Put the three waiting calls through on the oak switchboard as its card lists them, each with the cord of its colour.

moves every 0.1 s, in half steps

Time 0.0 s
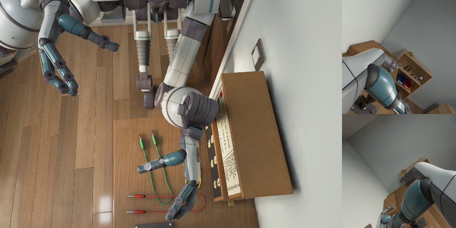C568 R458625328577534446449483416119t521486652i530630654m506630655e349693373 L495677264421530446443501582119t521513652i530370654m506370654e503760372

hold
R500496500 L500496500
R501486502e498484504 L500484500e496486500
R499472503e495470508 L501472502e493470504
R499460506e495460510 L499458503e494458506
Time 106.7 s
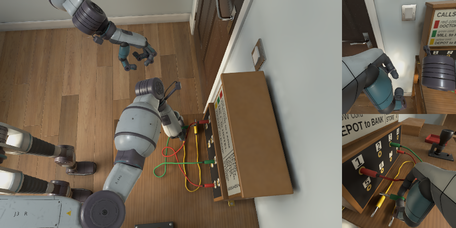C568 R519758333543589512512507401000t524542634i527568636m509556578e457688251 L476712382518589458408500460014t524466633i526417635m509446593e361650476

R510502501500510500500
Rt502515493i503485491
Rt502513494i503486493
Rt502509496i502490495
Ri500491495
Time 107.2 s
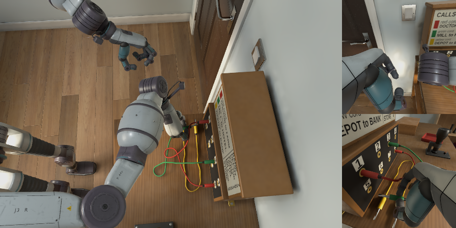C568 R520758333544589510508507401000t524542634i530568637m509556578e457687253 L476712382518589458408500460014t524466633i526417635m509446593e361650476

R500500500
hold
hold
R502500499499502503500
R504500500499504503500e505488509
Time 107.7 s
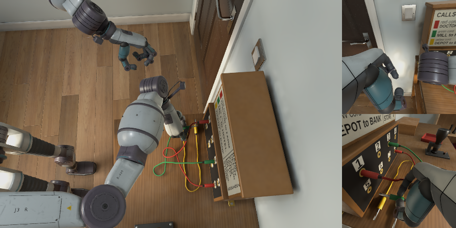C568 R520758333543590509507507400000t524542634i528568637m509556578e457687253 L476712382518589458408500460014t524466633i526417635m509446593e361650476

R512502500500506504500e507480515
R516504499500510504500e506480522
R519502500499510506500e506482525
R522502501499506506500e505482520
R519500500e504484514
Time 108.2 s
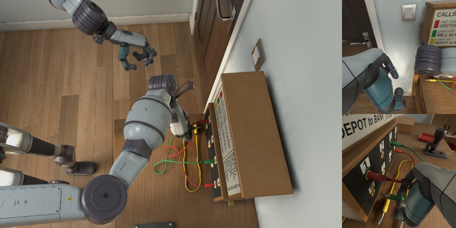C568 R525759333540592506500506400000t524542634i528568637m509556578e459682258 L476712382518589458408500460014t524466633i526417635m509446593e361650476

hold
hold
hold
hold
R502500499502498499500
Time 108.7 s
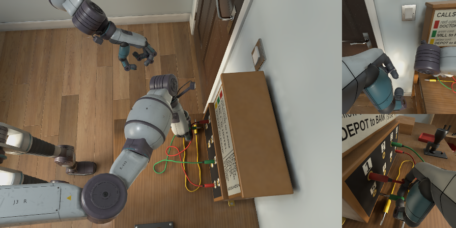C568 R525759333540592506500507400000t524542634i528568637m509556578e459681259 L476712382518589458408500460014t524466633i526417635m509446593e361650476

R503500498502496499500
R505500497500494500500
R508500498500494500500
R512500500500496500500
R517500501
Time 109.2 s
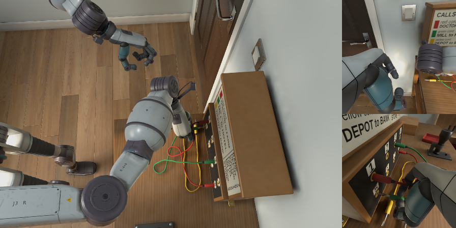C568 R527759332540591508504507400000t524542634i528568637m509556578e459680258 L476712382518589458408500460014t524466633i526417635m509446593e361650476

R518500503
R517502501
hold
hold
hold
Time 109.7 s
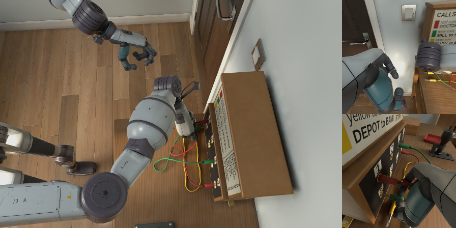C568 R530759333540591508504507400000t524542634i528568637m509556578e460680260 L476712382518589458408500460014t524466633i526417635m509446593e361650476

R507500500t501511495i501489494
R514500501
R517500501t502512495
R519500500t503514494i503487492
R519500500t504516493i504485491
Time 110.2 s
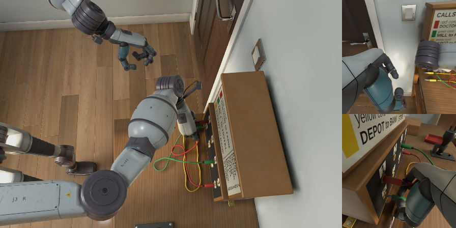C568 R532759333540591508504507400000t521542633i528568637m509556578e459679261 L475711382518589458408500460014t524466633i526417635m509446593e361650476

R521500499t504517492i503483489
R521502499t505519490i504481487
R522502501t506521489i505479486
R523504500t506522489i504478485
R523504500i505478485
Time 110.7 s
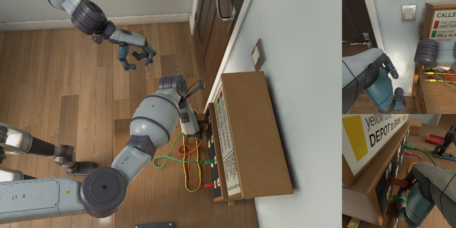C568 R535758333540591508504507400000t520543633i527568637m509556578e459679263 L475711382518589458408500460014t524466633i526417635m509446593e360650476

R522504498
R527504498
R527506498
R528504497
R527506498
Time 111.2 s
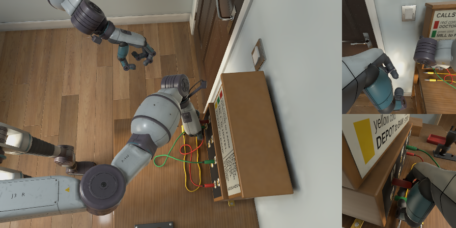C568 R538758334540591508504507400000t519543633i527568637m509556578e459679265 L475711382518589458408500460014t524466633i526417635m509446593e360650476

R518506496
R509504495
R501506494
R501506494
R501504494
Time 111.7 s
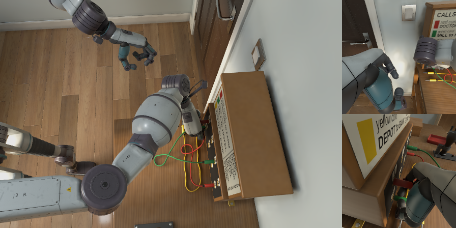C568 R538758334540591508504507400000t520543633i527568637m509556578e459678265 L476712382518589458408500460014t524466633i526417635m509446593e361650476

hold
hold
R509506495
R516506495
R523504495
R528504497
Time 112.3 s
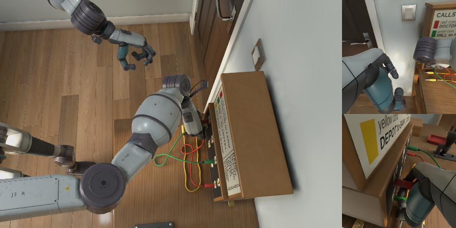C568 R538758334540591508504507400000t520543633i527568637m509556578e459678265 L475711382518589458408500460014t524466633i526417635m509446593e361650476

hold
hold
R510506494
R506506494
R504506495
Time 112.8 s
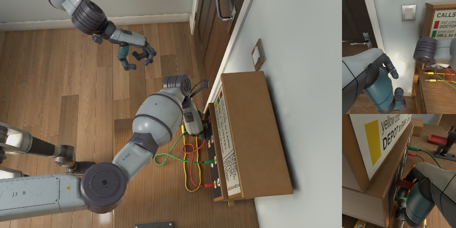C568 R539758334540591508504507400000t519543633i527568637m509556578e459678266 L475711382518589458408500460014t524466633i526417635m509446593e361650476

hold
R506506494
hold
Ri505479485 Lt501502500i500498500
R504506495t506515492i503487490m500499503 Lt500505500i499495500
Rt505502498i500502496m500498509 Lt500509502i499491500
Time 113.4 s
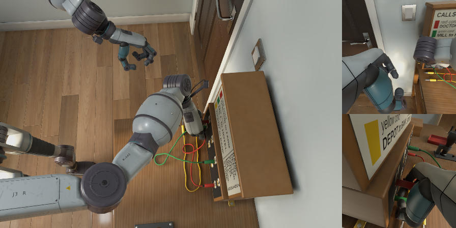C568 R539758334540591508504507400000t520542633i527568637m509556579e459678266 L475712382518589458408500460017t524468633i525415635m509446593e361650476

Rt504492501i499513498m500501510 Lt499510502i498491502
Rt504491502i498515499m500500511 Li499494502
Rt503490502i498515501m500498505 Lt500503501
Rt501495500i499510501m500499504
Rt500499499
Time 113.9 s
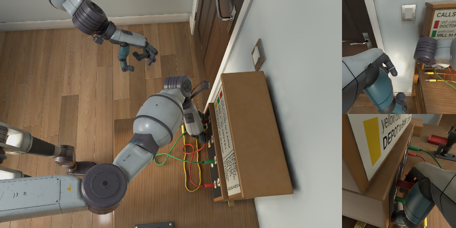C568 R539759333540591508504506400017t525532634i525585635m509553592e459678265 L476712382518589458408500460031t524478636i524407637m509446593e361650476

Rt499502499
hold
R499502498i500500499
Ri500499500
R494500499i500498500
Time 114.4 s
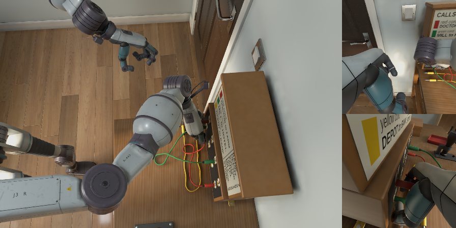C568 R539759333540591508504506400016t524534633i525586635m509554593e459678265 L476712382518589458408500460031t524478636i524407637m509446593e361650476

R477494498
R457488496500498500500i500498500
R448482492500496500500
R448478492500492500500i500498500
R452476490499480498500
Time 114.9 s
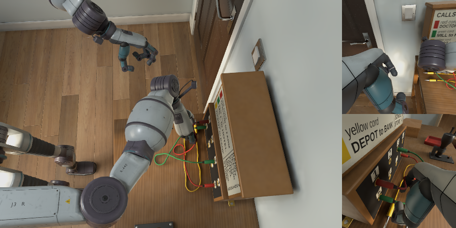C568 R527754332541591510509506401014t524534633i526583635m509554593e460677256 L476712382518589458408500460031t524478636i524407637m509446593e361650476

R453474489499468498500e505482431
R455470483499464498500
R457468480498462497500
R459470476498462497500
R462472472501462497500
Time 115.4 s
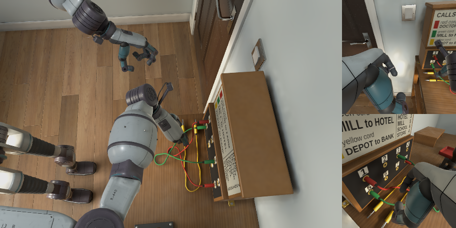C568 R516746327539590522542504409014t524534633i526583635m509554593e461669237 L476712382518589458408500460031t524478636i524407637m509446593e360650476

R469474469501462497500
R476478468499462498500
R482482471499462498500
R486486473500462500500 L503504498
R489486474500462500500 L522516486497496499500
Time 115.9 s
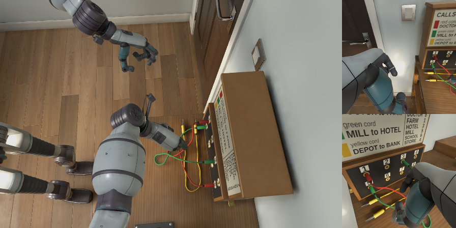C568 R510741320531589534571502430014t524534633i526583635m509554593e458660216 L476712381518589458408500460031t524478636i524407637m509446593e361650476

R490488473502462499500 L543532471496494498500
R492488472502462499500 L557542463496492498500
R492490472503462501500 L564544458494490499500
R492488472502462499500 L564544458493488497500e572570472
R494488471502462499500 L559546459495488496500
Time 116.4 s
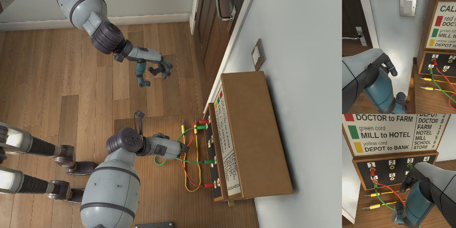C568 R506738313518589543591501459014t524534633i526583635m509554593e451653197 L492723371523586455412499453031t524478636i524407637m509446593e378667471

R492488472502462499500 L559544459495490496500
R494486471502462499500 L561544458495490496500
R494490471503462501500 L561544458494488494500
R497490472503462501500e466466453 L561546458494488494500
R497488472502462499500e470460460 L559548459495488496500
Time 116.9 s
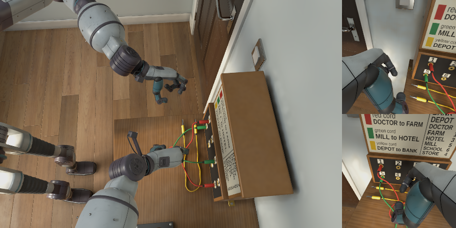C568 R504734306503588547600500494014t524534633i526583635m509554593e443646182 L509735360531583453417499445031t524478636i524407637m509446593e394686460

R495488473502462499500 L555550459495490496500
R493494474501464502500 L549554461495490496500
R497490476501468502500 L544550461496490493500e534552453
R500490481501476502500 L537550465497490495500e529546456
R499494487503482501500e493474497 L527548472497492495500e521542461
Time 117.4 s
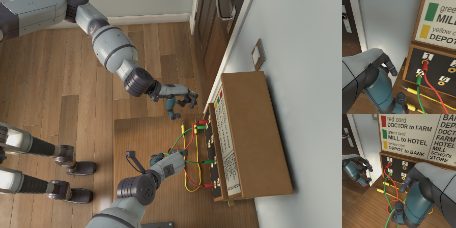C568 R502732300489588547597500522014t524534633i526583635m509554593e438635176 L521749349537579452422499438031t524478636i524407637m509446593e404700447

Re495492496 L516528483498494497500
R501500497500498500500
L500498500
hold
hold
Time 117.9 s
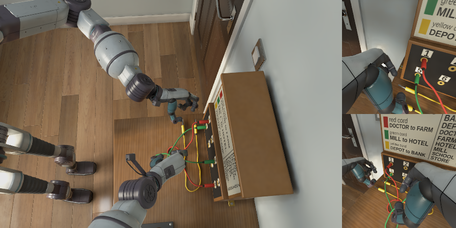C568 R502732300488588547597500525014t524534633i526583635m509554593e437634176 L522751348539579452423500436031t524478636i524407637m509446593e406704444

hold
hold
L501498502
hold
hold
hold
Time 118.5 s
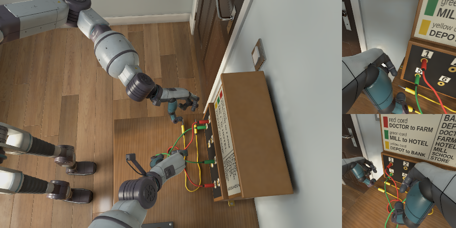C568 R502732300488588547597500525014t524534633i526583635m509554593e437634176 L523751348539579452423500436031t524478636i524407637m509446593e406704444

L501502497501498502500t499502503i499498503
L502504492502494503500t496505508i498495508
L504508483505488504500t496508513i497492513
L506510480509484506500t499507513i499493513
R502500499 L506514480510482508500
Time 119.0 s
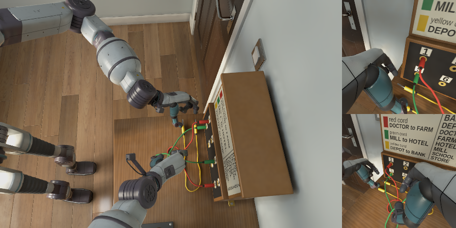C568 R502732300488588547597500525014t524534633i526583635m509554593e437634176 L524753345540582460429500429045t521486650i521396652m509446593e410707439

L508516479508482509500i500499503
L510524478506488506500t500501501
L513526480t500500501
L516530483t500501500
L515530486t500501500e512510481
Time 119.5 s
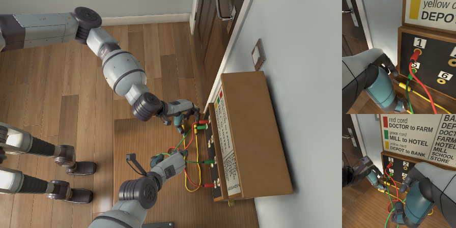C568 R502732300488588547597500525014t524534633i526583635m509554593e437633176 L527760341540585465434500425045t522487653i521396654m509446593e415712430

L512530488e508508486
L509526492t500502500
L506522494
L502522496
L501514497
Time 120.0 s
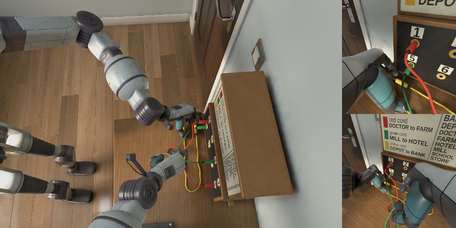C568 R502732300488588547597500525014t524534633i526583635m509554593e437633176 L529765339540585465434500425047t522488653i521396654m509446593e416715426

hold
hold
hold
L502502499t498501500
L503498498
L506496499502500499500
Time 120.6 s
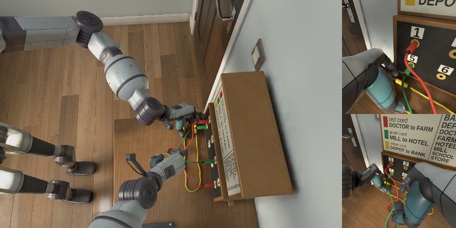C568 R502732300488588547597500525014t524534633i526583635m509554593e437634176 L529765339540585465434500425047t522488653i521396654m509446593e417715426

L507498500
L504504500t499500500
L502508499502500499500t500499500
L496508500t500498500
L488508500
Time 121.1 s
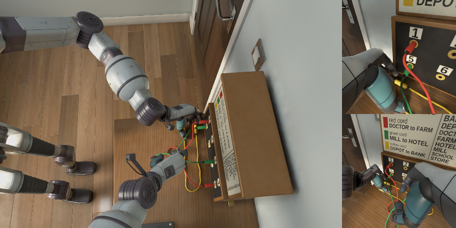C568 R502732300488588547597500525014t524534633i526583635m509554593e437633176 L530765339540585465434501425047t522489653i521396654m509446593e417715426

L480506498e494500506
L475506497e491500508
L467506497e487504510
L463506497t496501499e484504512
L461506498t496502499e484504512
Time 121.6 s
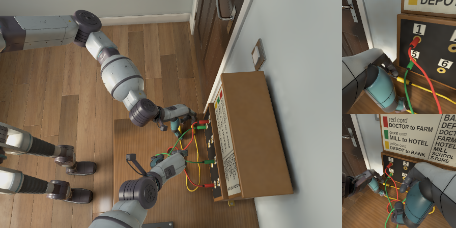C568 R502732300488588547597500525014t524534633i526583635m509554593e437634176 L523765338541585465434501425044t524485653i522396654m509446593e414715428

L464504499t495503499e485504509
L477504498t495503500e491504505
Lt495503500e497502502
Lt495504500
hold
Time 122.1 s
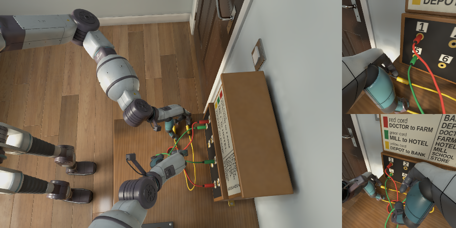C568 R502732300488588547597500525014t524534633i526583635m509554593e437634176 L518765338541585465434501425045t522486652i521396654m509446593e412716430

R500500500 L497506499
L494506499
L482504497
L467502497
L456502497502502499500t496504500
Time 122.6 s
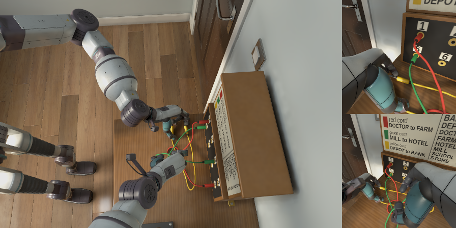C568 R502732300488588547597500525014t524534633i526583635m509554593e437634176 L515765337540585466434501425046t522487652i521396654m509446593e410716431

L449504494502504499500e480498517
L446504493500504500500e480496517
L448504492500504500500e479500515
L446504493502504499500t497501500e479502515
L447504495503504501500
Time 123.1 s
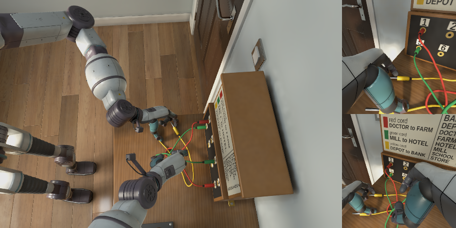C568 R502732300488588547597500525014t524534633i526583635m509554593e437633176 L501765336540584464432501426048t521489652i521396654m509446593e405716435

L456504494501504502500t497500500
L466502495
L483498499
L498490501502502499500t497500501
L504476500t498500501
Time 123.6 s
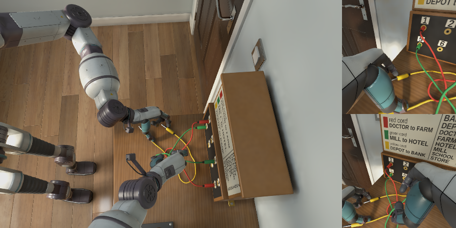C568 R502732300488588547597500525014t524534633i526583635m509554593e437633176 L495764335539585464431501428047t519489653i521396654m509446593e402716437

L506464501e511484507
L499450510t502499500e509474515
L493442519t503499499e502470522
L488442526e495470526
L487454529e492472529
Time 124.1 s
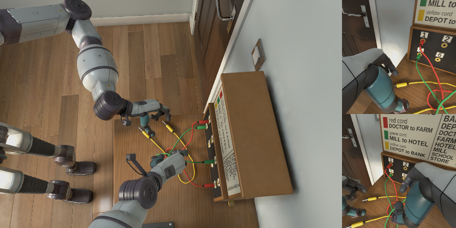C568 R502732300488588547597500525014t524534633i526583635m509554593e437633176 L494751338539585464431502428046t521487653i521396654m509446593e403710441

L493474519t501501500
hold
hold
hold
hold
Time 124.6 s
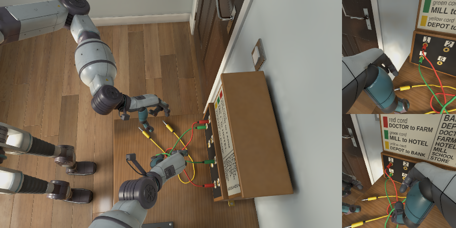C568 R502732300488588547597500525014t524534633i526583635m509554593e437634176 L493747340539585464431501428047t522488653i521396654m509446593e403708443

hold
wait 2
L497502499
hold
L500500500
hold
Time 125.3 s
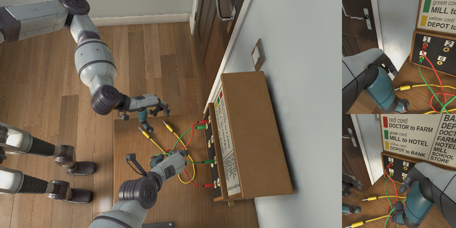C568 R502732300488588547597500525014t524534633i526583635m509554593e437634176 L493747340539585464431502428047t522488653i521396654m509446593e402708443

L504500510501506502500
L508500528501516502500
L512500549501526502500
L514500564501534502500
R498504515500494500500 L517498569502538503500e452416567
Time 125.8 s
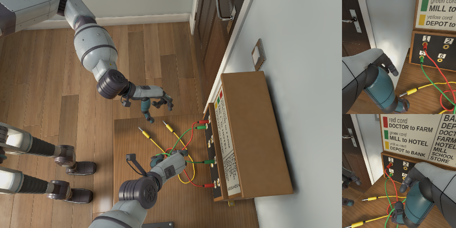C568 R502732300488587547597500525014t524534633i526583635m509554593e437634176 L495748351529586459417501444047t522488653i521396654m509446593e396698454

R495512541500484500500 L521500569502540503500e458416558
R496520561500476500500 L528502568501540502500e464424548
R499530567498474501500 L530506568501538502500
R502532564500474500500 L536504567501538502500
R503536559500476500500 L540506562501540502500
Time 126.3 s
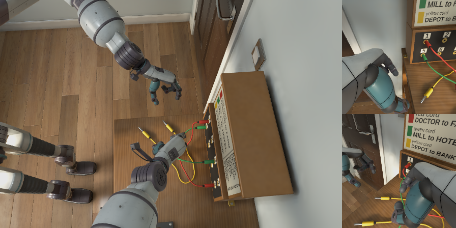C568 R501739316478587543589500546014t524534633i526583635m509554593e448628193 L502749368511588454403500477047t522488653i521396654m509446593e388680465

R507542550500478500500 L543510555503538501500
R512544542500478500500 L547508549503536501500
R513546537500478500500 L545510543503532501500
R514544534500480500500 L540508534502526499500
R511538526500484500500 L525508522502518499500
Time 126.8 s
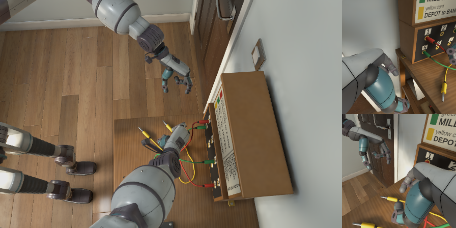C568 R503751327469587538578500563014t524534633i526583635m509554593e458621222 L512752379497589454400500507047t522488653i521396654m509446593e393674464

L511502507
R500502500499498498500 L502498499500502500500
hold
hold
L499502503
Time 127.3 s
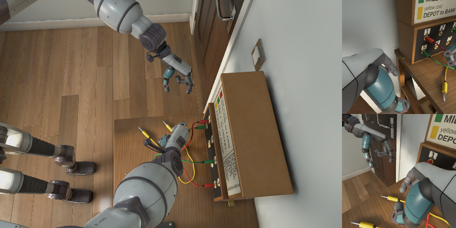C568 R503752327469588537576500564014t524534633i526583635m509554593e460621227 L513751379496589455400500509047t522488653i521396654m509446593e394674464

hold
R502502503
hold
hold
hold
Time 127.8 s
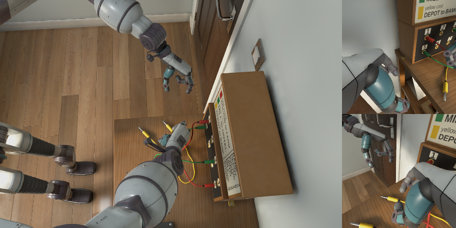C568 R504752328469588537577500564014t524534633i526583635m509554593e460621227 L513752379496589455400500509047t522488653i521396654m509446593e394674464

hold
R503520517
R507538534500502500500e511552510
R506550541e513566510
R510546539500504500500e510562513
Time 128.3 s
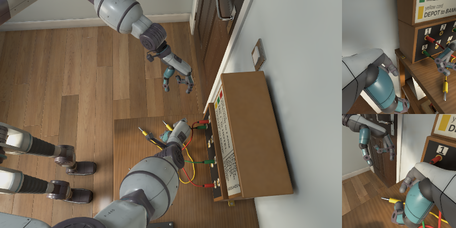C568 R505760334469588537577500564014t524534633i526583635m509554593e462629230 L513752379496589455400500509047t522488653i521396654m509446593e394674464

R506544529e508554514
R505538520e505546509
R501538509e504542502
R500532504e501536497
R503522501e499528494
